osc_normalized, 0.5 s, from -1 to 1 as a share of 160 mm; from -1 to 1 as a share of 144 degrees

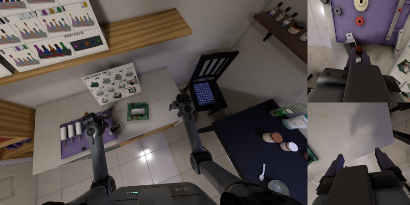R 469 -208 117, 0 0 -100, 0 -100 0, 94. L 361 362 134, 0 1 -100, 98 18 0, 18. Base. Camera 216 -3 940, 36 -2 -93, -6 -100 0

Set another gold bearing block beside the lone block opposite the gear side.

[0.000, 0.000, 0.000, 0.000, 0.000, 0.000, -1.00, 0.522, -0.648, 0.119, 0.000, -0.001, -0.031, 1.00, 0.000, 0.000, 0.000]
